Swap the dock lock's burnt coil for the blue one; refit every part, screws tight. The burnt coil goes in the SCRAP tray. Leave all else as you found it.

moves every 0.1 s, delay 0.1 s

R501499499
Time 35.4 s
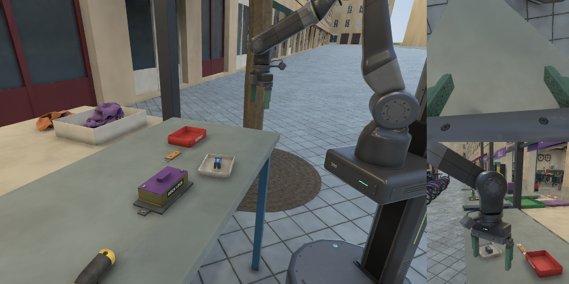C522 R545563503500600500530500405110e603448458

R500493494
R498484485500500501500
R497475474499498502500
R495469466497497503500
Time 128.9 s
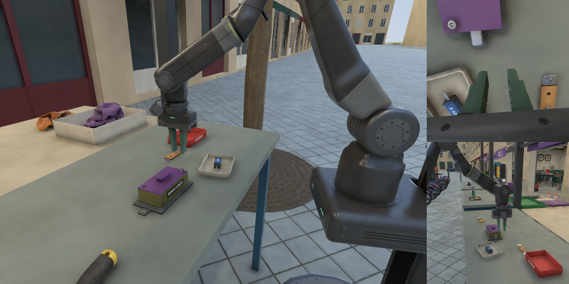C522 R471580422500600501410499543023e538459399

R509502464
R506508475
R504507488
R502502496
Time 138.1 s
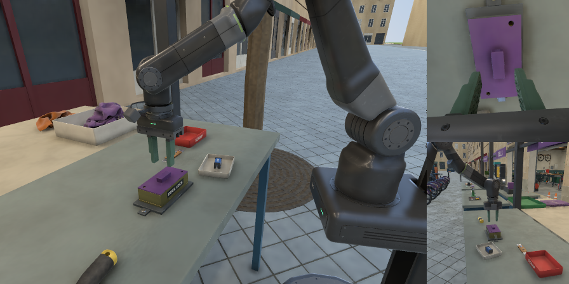C522 R464576398499600500409499542040e537461388

hold
hold
R501499501
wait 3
R501513500
R501526500500501500500
R500527500
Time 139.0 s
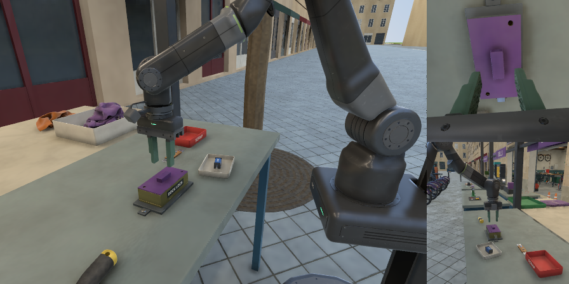C522 R464580398500600500410500543040e534463388

R501520500500500500500
R502510500
R501503500
hold
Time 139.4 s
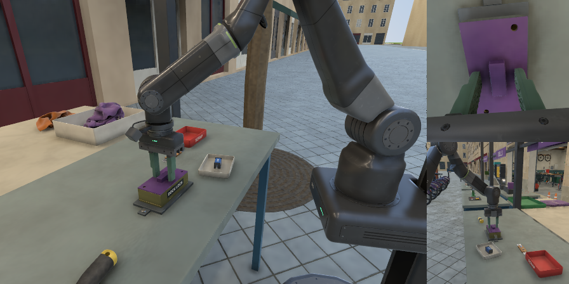C522 R464588398500600500410500543040e531465388

R501499500500500500460
hold
hold
hold
hold
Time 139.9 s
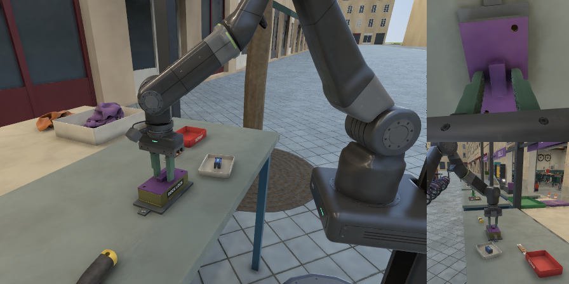C522 R464587398500600500410500543017e531465388

hold
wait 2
R501494501
R501489501
R502483500
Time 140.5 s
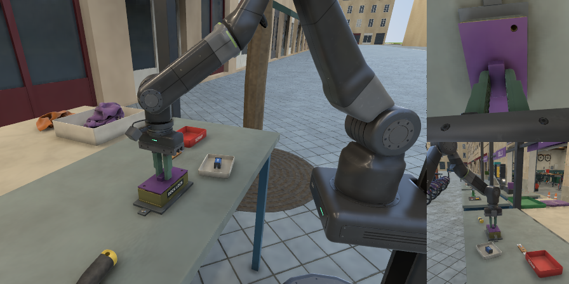C522 R464585398500600500410500543017e532464388

R506479498
R518477492
R531482486
R539497482
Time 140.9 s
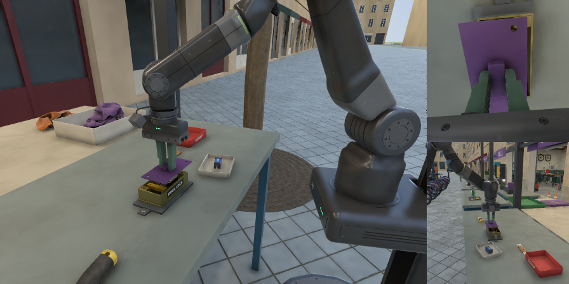C522 R469578396500600500410500543017e538460388

R542515482
R536530485
R527536488
R516534493
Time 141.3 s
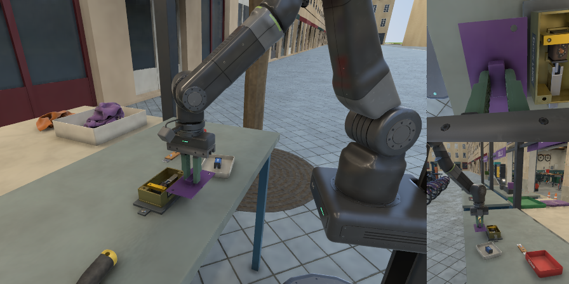C522 R486588388500600500410500543017e543457383

R508527497
R503514500
hold
R501499501
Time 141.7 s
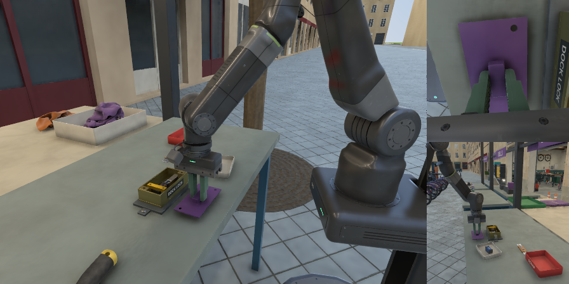C522 R488596387500600500410500543017e539460381

hold
hold
R501500500
R501502500
R501507500
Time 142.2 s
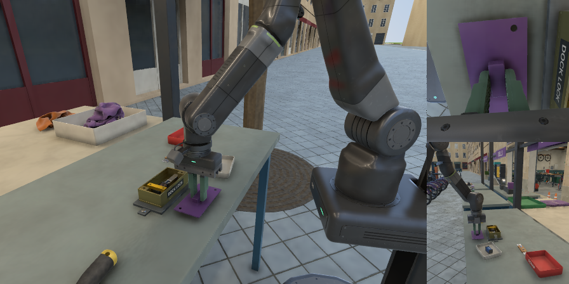C522 R488596387500600500410500543017e538460381

R501510501
R501507501
hold
hold
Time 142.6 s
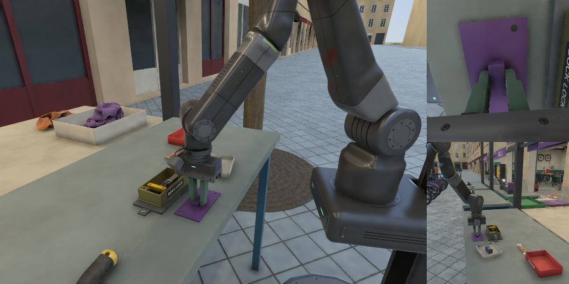C522 R488599387500600500410500543017e536462381

R501501500500500500523
hold
hold
hold
hold
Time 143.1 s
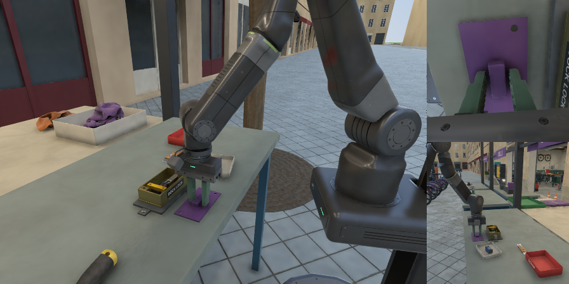C522 R488600387500600500410500543040e536462381

hold
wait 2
R501492500
R500484500500499501484
R498479501500497501500
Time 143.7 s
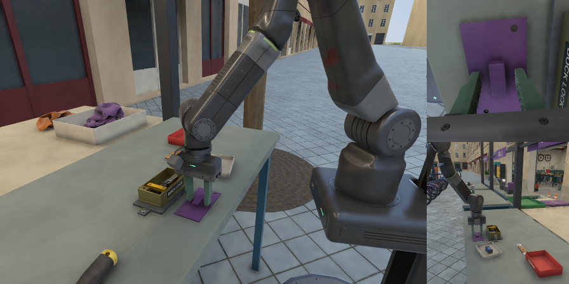C522 R487596387500600500410499543040e538460381

R496477501500492500500
R487473502500479500500
R480471503500466500500
R475474504500458500500
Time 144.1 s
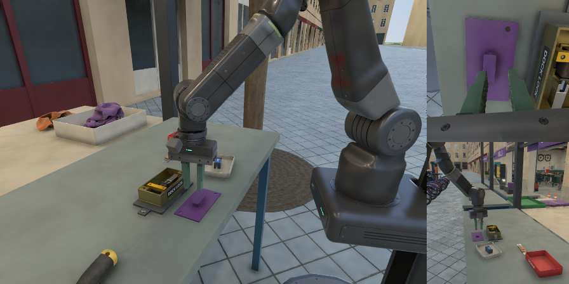C522 R482585388499600500401499513024e543457383

R474478504500455500500
R473483504500453500500
R473487504500453500500
R473493503500453500500
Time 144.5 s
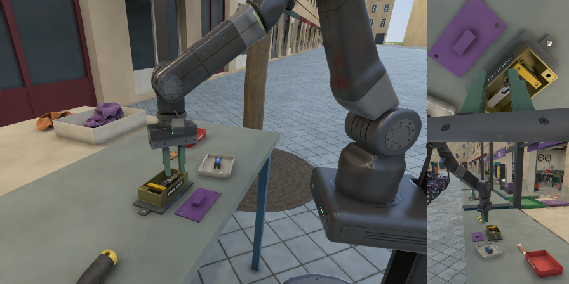C522 R470578389500600500416500446024e540459385

R475499503501455500500
R480509503501465500500
R487517502500477500500
R494513502500489500500
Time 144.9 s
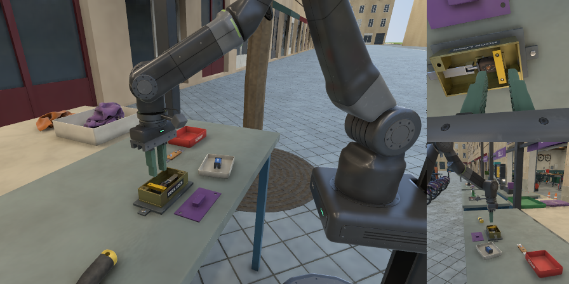C522 R461580390500600500452500412024e534463385

R499504501500497501500
hold
hold
R501510500
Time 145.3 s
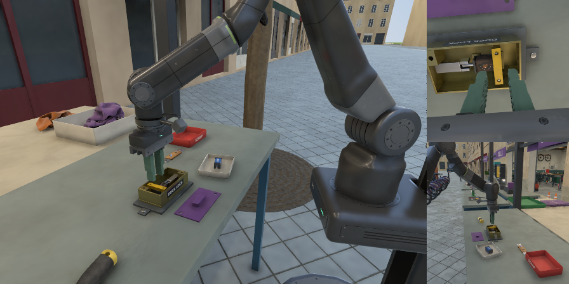C522 R460582391500600500457500410024e532465385

R501520500
R501520500
R501514500
R501508500
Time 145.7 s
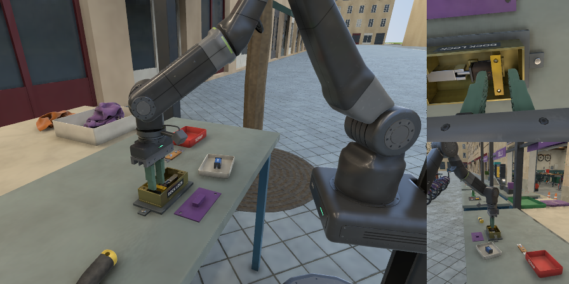C522 R460590390500600500457500410024e528468384

hold
hold
R501499501500500500476
hold
hold
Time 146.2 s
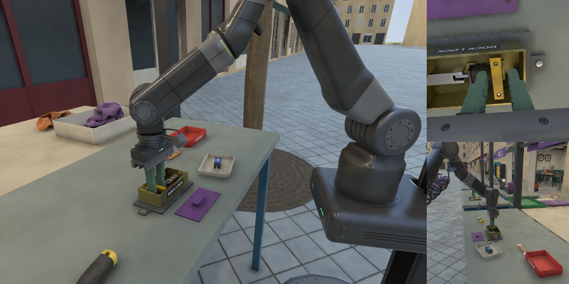C522 R460591391500600500457500410015e527469384

hold
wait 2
R501491500
R501483500
R499478501
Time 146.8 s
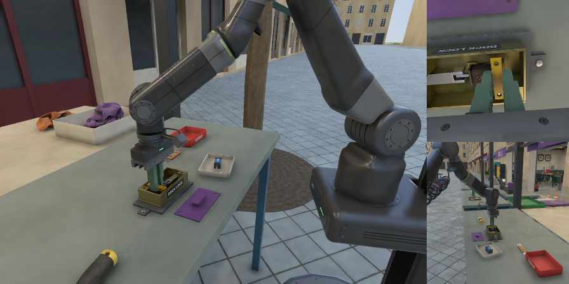C522 R460590391500600500457500410011e528468384

R494477502
R481481505
R468488508
R460503509
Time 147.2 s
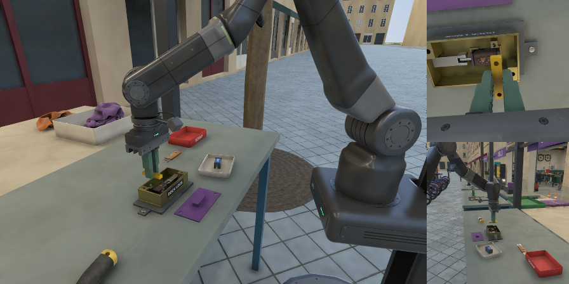C522 R454580392500600500457500410011e527468385

R460516509
R466526508
R475530506
R486529503
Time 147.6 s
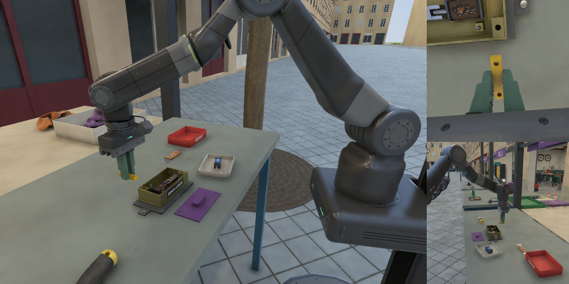C522 R437588396501600500457500410011e514482387

R495523501
R500512501
R501504501
hold
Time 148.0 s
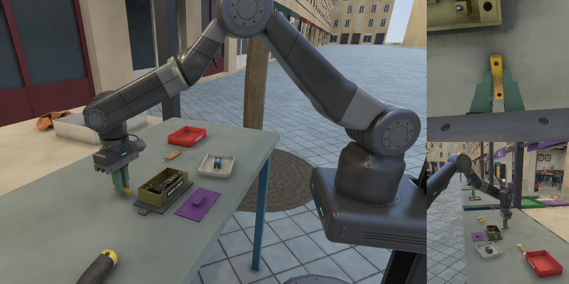C522 R435597396500600500457500410011e511486387

hold
R501500500
R501502500
R501507500499500500500
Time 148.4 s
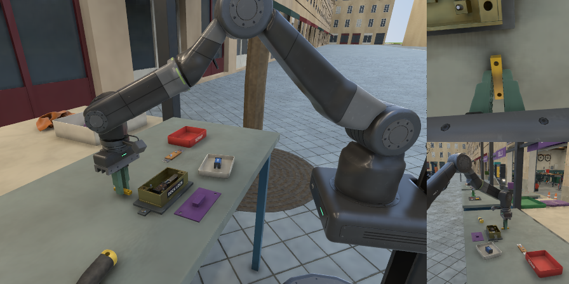C522 R435598396500600500457500410011e511487386

R501510500
R501507501
hold
hold
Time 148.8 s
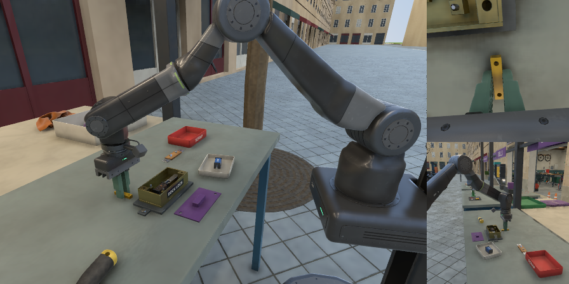C522 R435600396500600499457499410011e510488387

R501501500500500500513
hold
hold
hold
hold
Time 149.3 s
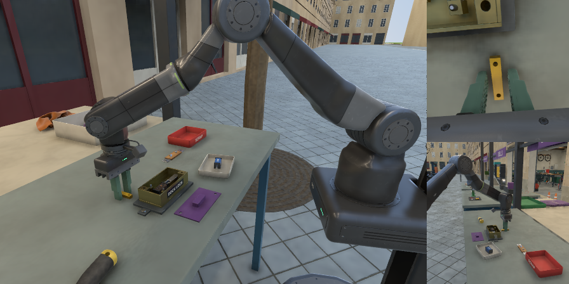C522 R435600396500600499457499410024e510488387

hold
R501494501
R502489501500500500507
R503483501500498500500
R506479500500494500500
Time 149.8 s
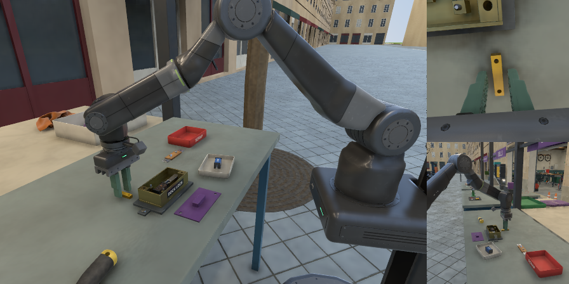C522 R435597396500600499458500409024e512486387

R513473500500481500500
R521470499500468500500
R526472499500459500500
R528477499500454500500
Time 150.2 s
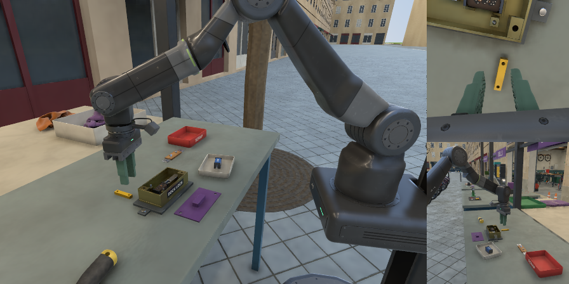C522 R441586396500600499491499400031e518478387

R529482500500452500500
R529486499500452500500
R529491499500452500500
R528498499500454500500
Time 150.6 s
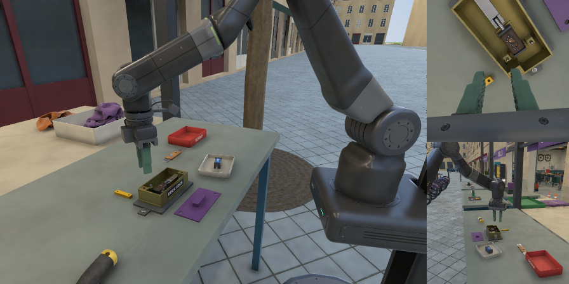C522 R454579395500600500560500420031e528468387

R522509499500464500500
R515517499500477500500
R508513500500489500500
hold
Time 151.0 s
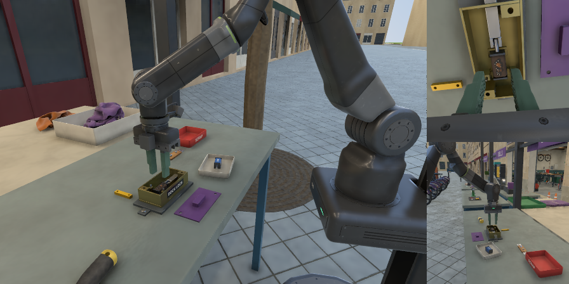C522 R462584395500600499590500456031e532465387

hold
R501500500500500500500
R501500500
R501502500
R501512501
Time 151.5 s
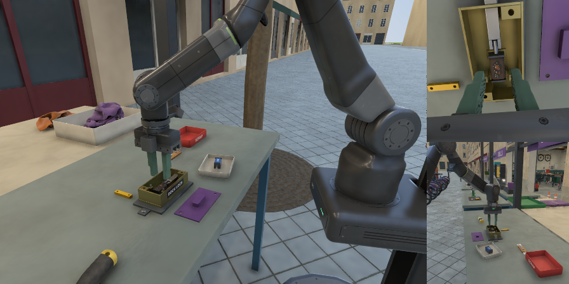C522 R462584395500600500590500457031e532465387

R501523501
R501524500
R501518500
R501509500
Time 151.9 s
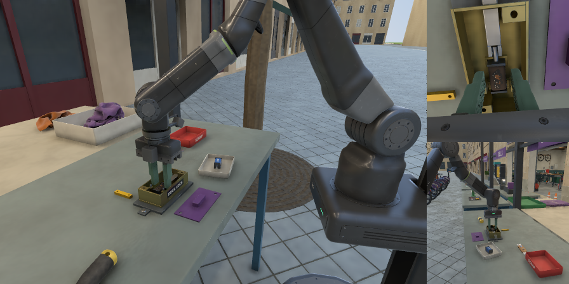C522 R462592395500600500590499457031e528468386

hold
hold
R501499500501499500469
hold
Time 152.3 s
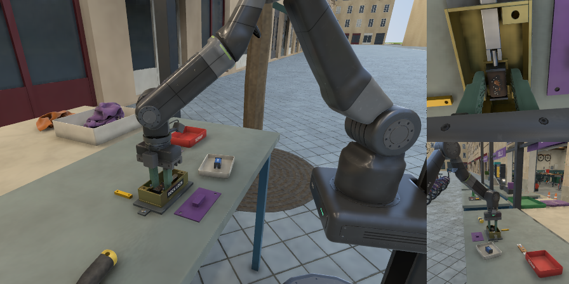C522 R462595395500600500590500457031e526469386

R501500500500500500500
hold
hold
hold
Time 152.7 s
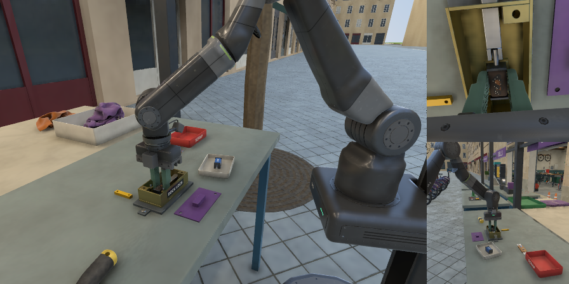C522 R462595395500600500590500457021e526470386

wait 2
R501488501
R501476502
R502471508
R502474517
R502480532
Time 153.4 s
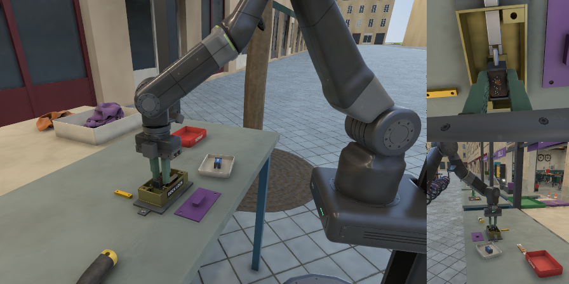C522 R463586397500600500590500457021e532465388

R503486544
R503491550
R504494552
R504496552
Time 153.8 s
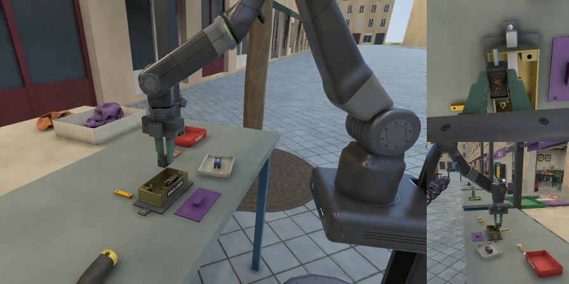C522 R463580416500600500590500457021e533463399

R504497552
R504498552
R504499551
R504500551
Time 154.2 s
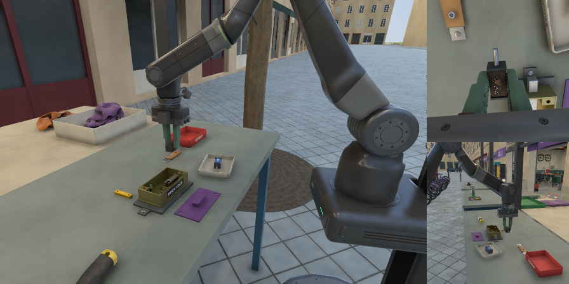C522 R465579440500600500590500457021e532465410

R504500551
R504501551
R504502551
R504503551
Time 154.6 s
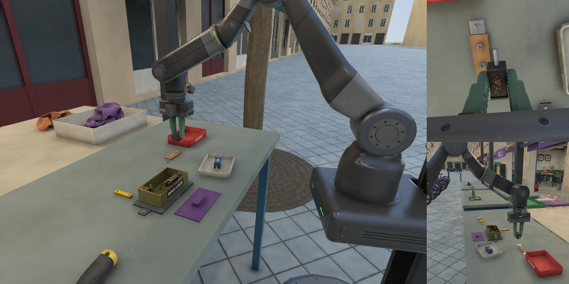C522 R466580459500600500590500457021e531469419

R504504551
R504504550
R504505549
R504506543
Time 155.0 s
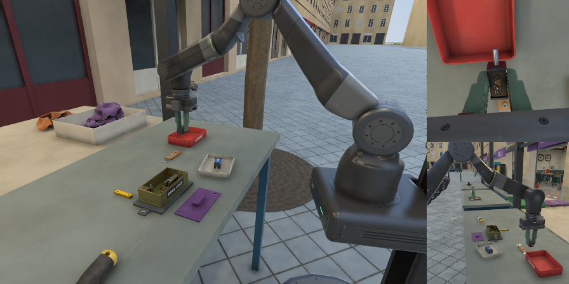C522 R468582485500600500590499457021e528478435

R503506534
R502504519
hold
hold
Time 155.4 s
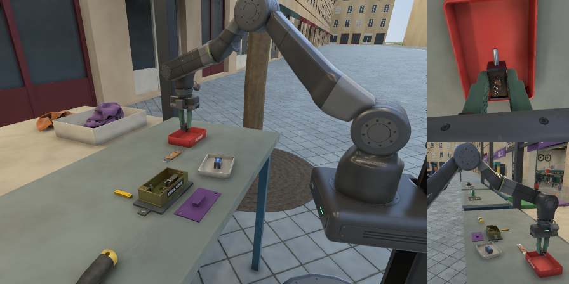C522 R469585498500600500590500457021e528482441

hold
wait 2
R500498498
hold
hold
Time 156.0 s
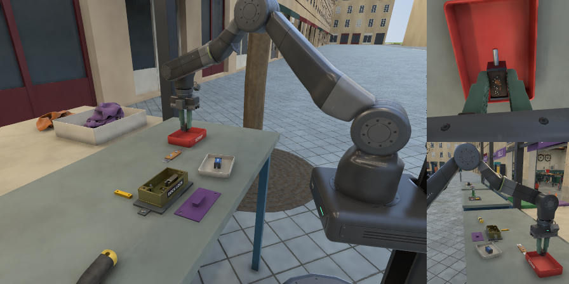C522 R469585497500600500590500457021e528482440

hold
R501509498
R501518498
R500521499
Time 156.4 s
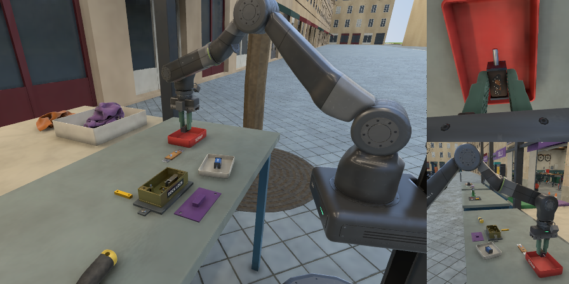C522 R469589497500600500590500457021e526484441

R501519499
R501517499
R501513499
R501507499
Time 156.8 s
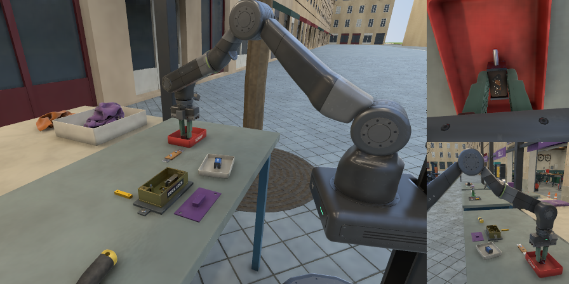C522 R468597497500600500590500457021e524488442

hold
R501500499
hold
R501500499500500500513
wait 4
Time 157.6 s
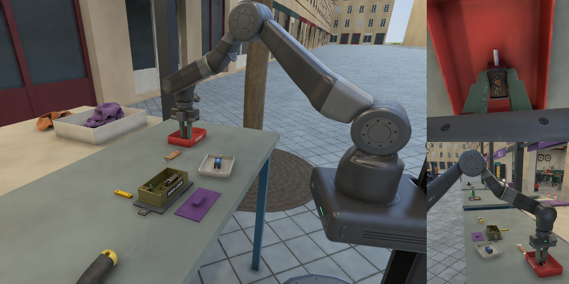C522 R469597497500600500590500457021e524488442

hold
hold
hold
R500486499
R501474497500502500506
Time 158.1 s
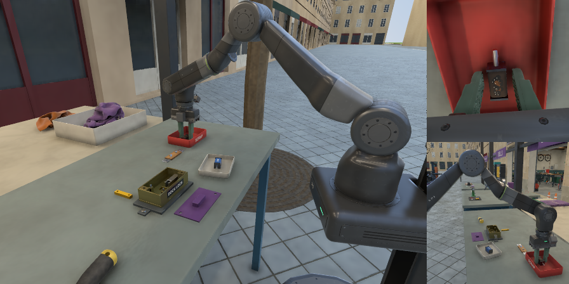C522 R469597497500600500590500457034e525487442

R506472489500512501500
R512477479500524500500
R517483469500537500500
R519488463500548500500
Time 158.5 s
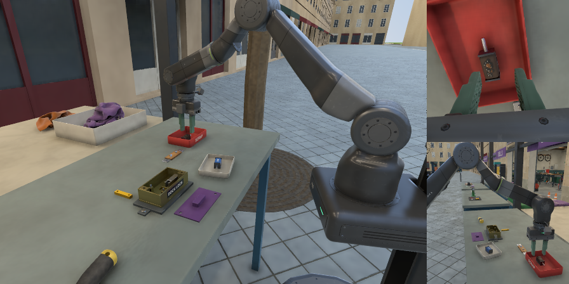C522 R472586491500600500576500435040e530477436

R521491461500552500500
R521493462500552500500
R521494462499553500500
R520495462499553500500
